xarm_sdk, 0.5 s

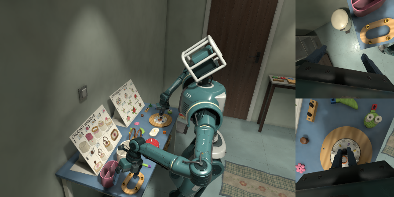R 278 -458 63, 10 -33 -94, -96 -27 -1, 16. L 426 417 189, 28 13 -95, -70 -65 -30, 110. Base. Camera 256 1146 1003, 8 -89 -45, -100 -10 2
right.set_servo_cartesian([278.4, -458.0, 62.5, -179.7, -20.3, -74.3])
right.set_gripper_position(127)
left.set_servo_cartesian([425.6, 416.9, 188.8, -162.7, -5.2, -48.9])
left.set_gripper_position(850)
base.move(0.0, 0.0, 0.0)

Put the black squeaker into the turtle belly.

right.set_servo_cartesian([278.0, -455.1, 56.1, -179.7, -20.3, -74.2])
right.set_gripper_position(0)
left.set_servo_cartesian([425.6, 417.0, 188.7, -162.7, -5.2, -48.9])
